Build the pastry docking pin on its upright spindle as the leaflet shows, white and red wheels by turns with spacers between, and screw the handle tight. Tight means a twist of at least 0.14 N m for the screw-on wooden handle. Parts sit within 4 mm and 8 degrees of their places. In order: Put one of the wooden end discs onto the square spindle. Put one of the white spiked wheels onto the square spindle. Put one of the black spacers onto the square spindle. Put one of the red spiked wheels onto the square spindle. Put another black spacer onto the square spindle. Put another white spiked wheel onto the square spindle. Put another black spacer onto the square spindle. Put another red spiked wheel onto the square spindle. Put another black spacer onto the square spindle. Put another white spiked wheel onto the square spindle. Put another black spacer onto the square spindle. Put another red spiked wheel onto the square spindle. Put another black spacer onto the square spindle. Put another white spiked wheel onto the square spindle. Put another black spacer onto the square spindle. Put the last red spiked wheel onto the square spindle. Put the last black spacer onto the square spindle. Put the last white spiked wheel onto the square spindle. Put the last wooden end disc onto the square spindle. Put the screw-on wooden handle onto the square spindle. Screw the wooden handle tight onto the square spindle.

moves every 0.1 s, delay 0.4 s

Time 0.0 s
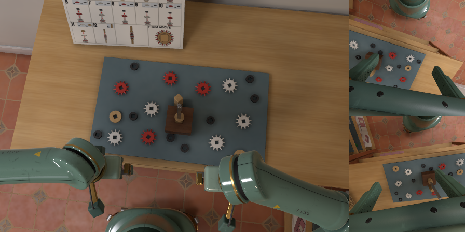C576 R523682254500600499400500501110e583659230 L453692261501600501400501501110e381637250

hold
B502496497
B507486491
R502500500 L502500500 B512474483
B517465477
B519460474
B518461475
B515468479
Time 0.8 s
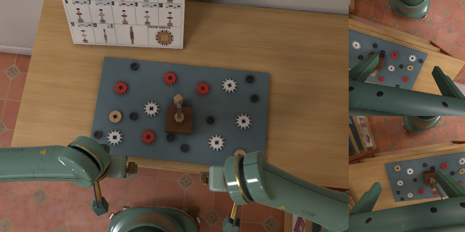C576 R528681255501600499400501503110e587658230 L457692263501600501400501503110e384637253

B510479486
R497499499
L496499499
hold
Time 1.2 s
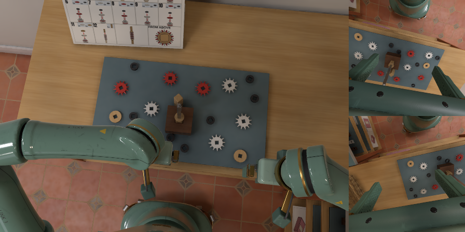C576 R552682257500600499401500511110e606658228 L482692271500600501400500510110e406637265

hold
hold
hold
hold
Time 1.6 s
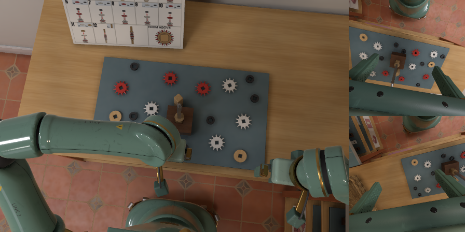C576 R556681257500600499401500512110e613659227 L486692271501600501401501512110e414637269

hold
hold
R500503504502507502460 L507495521507503488460
R500505509503514503500e503504497 L513489544516506476500
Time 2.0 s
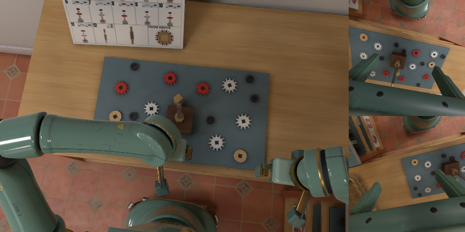C576 R556682257500600499401500512110e613659227 L487692272501600501401500512110e414637269

R498507513503518504500 L512479561524508468500
R498507514504521506500 L510468569531510465500
R498508514504523508500 L502455569538512467500
R498508514504523508500 L492446564543512471500
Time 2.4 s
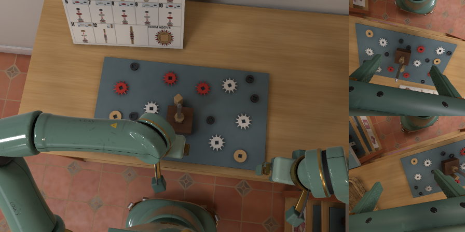C576 R556683258498600501402498519090e613659227 L489691278512599508402511515084e411639270

R497507513503523508500 L478439554548511476500
R496507513502523509500 L467436543552509481500
R495506513502523511500 L458437528555507488500
R496506512501523511500 L454442513556505494500
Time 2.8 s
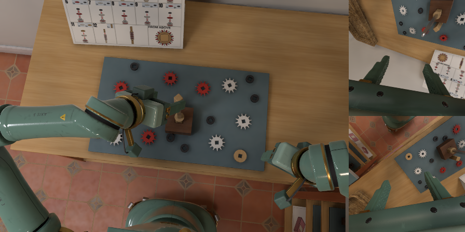C576 R555686264490599507414488549070e615664227 L490675306557570544419539543070e393656274

R496505510500521510500 L456453499553503500500
R496503509500517509500 L463466491544501503500e471516470
R498501505501510505500 L478482491526501502500
R500500501501503502500 L493493496510500501500
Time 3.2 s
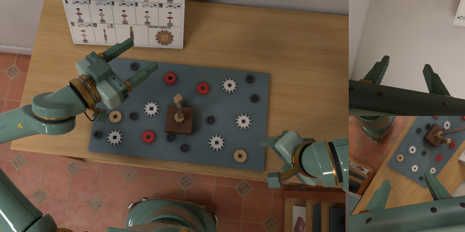C576 R553689270480597515438476574070e617670227 L475650322574512567432508573070e375675268

hold
hold
R499501502499504502500 L509481474500517487500
R498501504499508504500 L516461447501533475500
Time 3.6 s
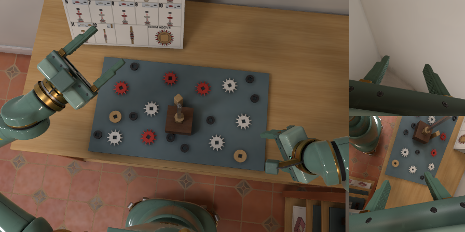C576 R552690273474595520457470585070e618674227 L462638319575481563435467568070e364682256

R498501505499511506500 L508452435501539471500
R498502505499512507500 L498455436505537474500
R497502505499513507500 L495473446524520487500
R496502506499513508500 L500497458544500501500
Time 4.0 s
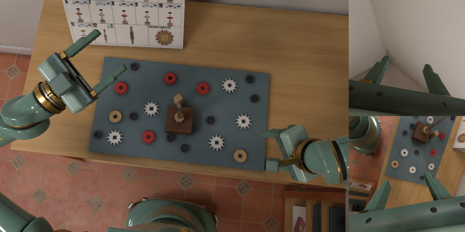C576 R552691274472594520461470587070e618674227 L466632312582471550443474578070e363683256

R496502507499513508500 L505515465553490507500e496495494
R497501506498513508500 L508525466555489509500e496493493
R497500505498513509500 L508534469555491511500e497495494
R497501506498513510500 L508543475554492514500
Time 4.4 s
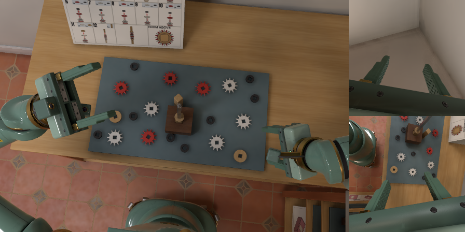C576 R550691277467591523481469593070e619677226 L467618288583445506469463588070e363681255

R497501507497513509500 L507551484553494516500
R496500505497513509500 L504556491552496518500
R496500505497513510500 L499561500550497520500
R496499505497513511500 L494563509548497522500e497494493
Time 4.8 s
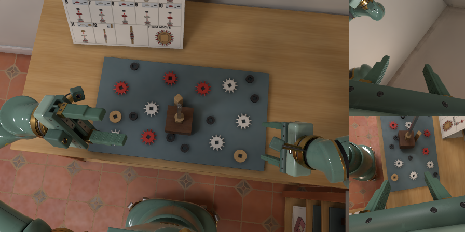C576 R549692279460588528504472596070e619680226 L470631274592465483471409528070e361679252

R497499506497513511500 L488564519546498525500e497493493
R497499505496513511500 L481562527545498527500e497494493
R497499505496512511500 L473557536543498529500e498496495
R497499506496512511500 L466550541539498530500e498495494
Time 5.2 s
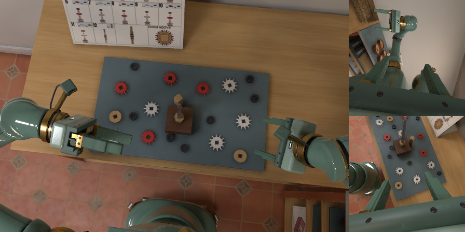C576 R547692282454583531527479594070e620683225 L471656272597509479498411455070e360678250

R497498505496511510500 L464540540533498529500
R498498503497509509500 L467528535526497525500
R499499502498505505500 L479514521516498515500
hold
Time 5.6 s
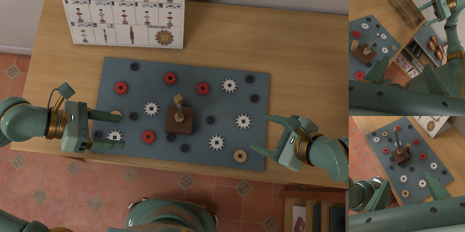C576 R546692285448577536547491588070e621685222 L461681285584555502528461412070e358676247

L499500501
R500499499
hold
hold
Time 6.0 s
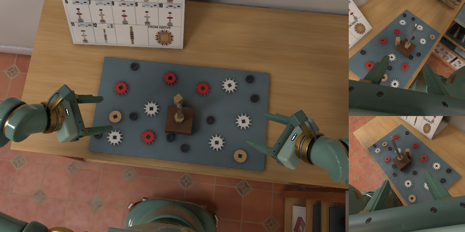C576 R545692286444574538556500583070e621686221 L450692297565572524536500407070e358676245

L501499499
R500499499 L501499498
hold
L500499499
hold
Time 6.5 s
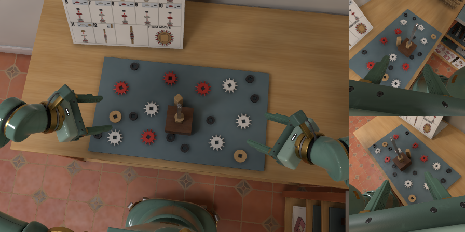C576 R545692286444574538556500583070e621686221 L450692297564573525536500407070e358675245

hold
L499509502500499500489
L497519505501498500500
L495532508501497500500
L494542510500496500500
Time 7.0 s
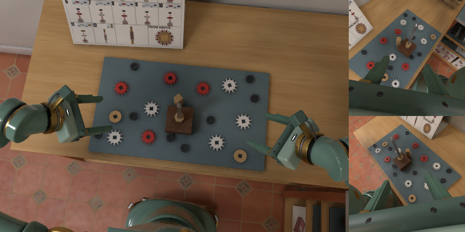C576 R545691286444574538556500583070e621686221 L450692297564573525536500407070e358675245

L494548511500495499500
L493548512500495499500
L493549512500495500500
L493549512501495500500
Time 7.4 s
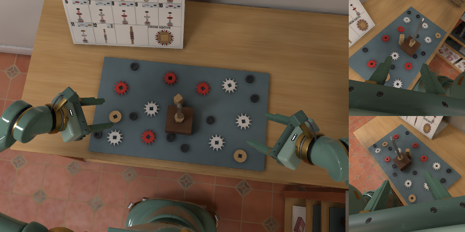C576 R545691286444574538556500583070e621686221 L448702299563573527539500408059e357678244

L493549512501495499500e499507500
L492548512501495499500e502507503
L493548513501495500500
R500500499 L493549512500495500500
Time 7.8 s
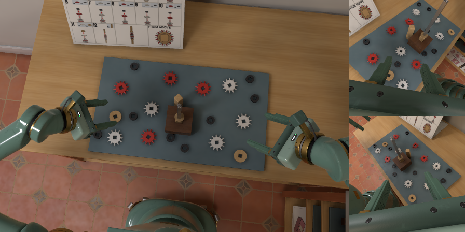C576 R545691286444574538556500583070e621686221 L446724305562572531546500411059e355685242

L493548512500495499500
L493546512501495499500
L495537508501496500500
L497526504
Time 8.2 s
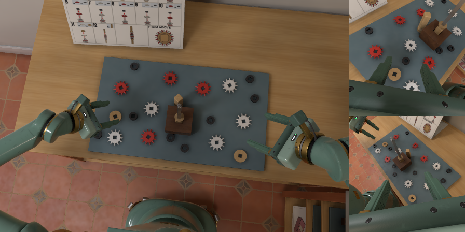C576 R545691286444574538556500583070e621686221 L443745310560571536551500414059e356689244

L499513501500498500500
L499503500500499500500
L500499500
hold
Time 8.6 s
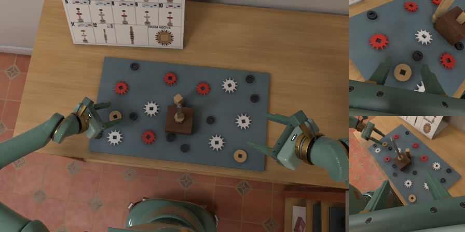C576 R545692286444574538556500583070e621686221 L440763314558571540556500417059e358694248

L500501500
L499507499
L498515499
L499517499
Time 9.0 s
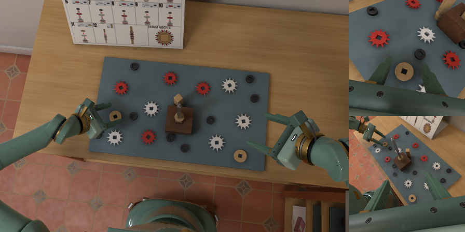C576 R545691286444574538556500583070e621686221 L440765314558571540557500418059e359695249

L499515499
L499509499
hold
hold
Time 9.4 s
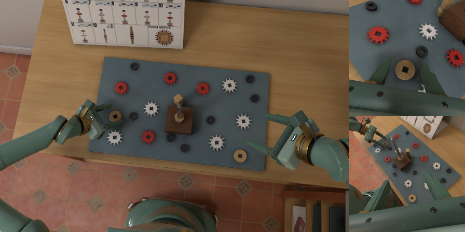C576 R545692286444574538556500583070e621686221 L439770314558571540557500418059e359697249

hold
L500499500500500500460
L500499500500500500460
L500500500500500500460
L500500500500500500490
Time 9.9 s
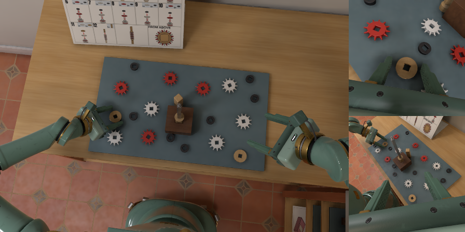C576 R545692286444574538556500583070e621686221 L439773314558571540557500418059e360698250

L500500499500500500490
L500499499500500500490
hold
hold
hold
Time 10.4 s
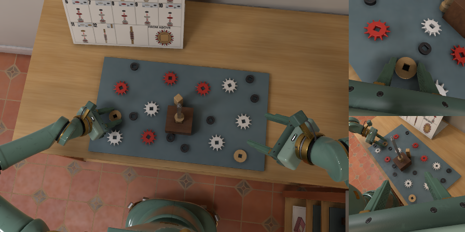C576 R545692286444574538556500583070e621686221 L439773314558571540557500418043e360698250

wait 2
R497509500501499500500 L501490500
R494520500501497501500 L504479499500501500500e498490499
R491534500500495501500 L513468498500505500500
R489545501500493500500 L523460497500508500500
R488550502501492500500 L530457496500510500500
R487550501501493501500 L533458495500511500500
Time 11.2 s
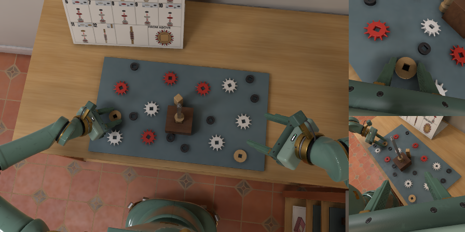C576 R544693286444573538556500583070e622687221 L440771314558571540557500418043e360698250

R487551500500493501500 L534458495500512500500
R487551501500492500500 L533458495500512500500e514483519
R487551501501492500500 L533458495500512500500
R487551501501493501500 L533458495500512500500
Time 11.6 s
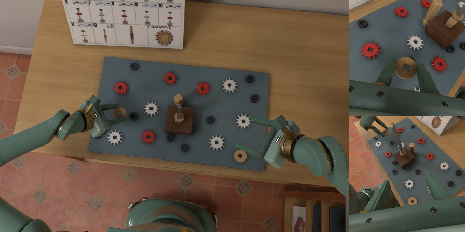C576 R540711286440573533548500588070e622693220 L448755313562571534549500413043e360692252

R487551500500493501500 L533458495500511499500
R487551501500493500500 L533458495500511499500
R488550501501493500500 L531458496500511500500
R489548500501493500500 L529459496500511500500
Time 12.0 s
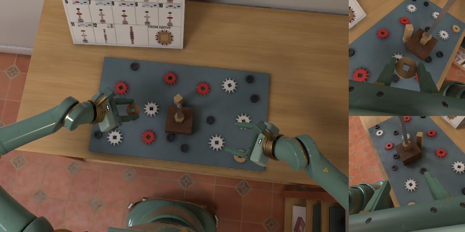C576 R534733287435572526537500593070e620702222 L463737312566571523532501405043e366686260

R493538500500494500500 L522466496500509500500
R496526500500496500500 L513476497500506499500e513488507
R499513499 L505487498500503499500
R500504499
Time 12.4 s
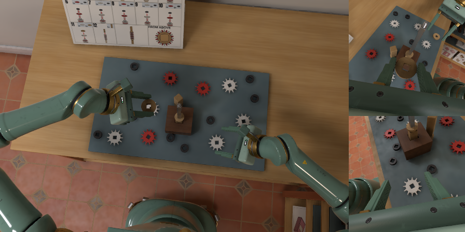C576 R528755287432571519527500596070e616712225 L477719310569571512516500401043e375679269

hold
hold
hold
hold
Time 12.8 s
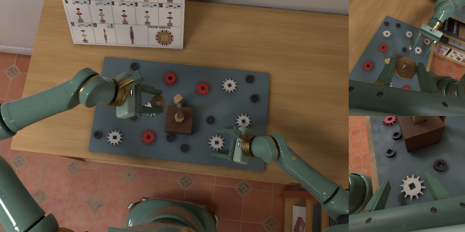C576 R526767287431570515521500598070e613718227 L484708309570571504506500400043e381674273

L499500500
R500499500 L499500501
hold
R499499500
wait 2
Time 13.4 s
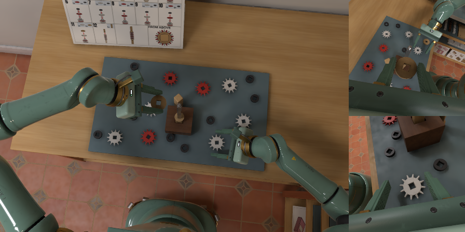C576 R526767287431571515521500598070e613718227 L483708309571571505506500400043e381674273

L509499499500499500500
L519499499
L527498499500498500500
L529499499500497500500
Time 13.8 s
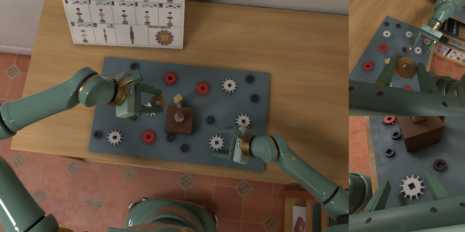C576 R526767287431571515521500598070e613718227 L483708309571571505506500400043e381674273

L523503499
L515508499
L507510500
L502509500500499500500
